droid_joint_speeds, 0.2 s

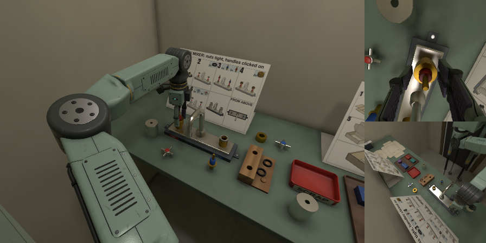R joints -77 108 94 79 71 90 -108, 700 345 78, 0 0 -100, 96 28 0, 48. Torso joints 583. Base. Head 31 40. Camera 229 44 523, 66 40 -64, 52 -86 0

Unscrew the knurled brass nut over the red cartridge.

[0.00, -0.12, -0.15, 0.00, 0.14, 0.11, 1.98, 0.60, 0.000, 0.000, 0.000, 0.00, 0.00, 0.00]
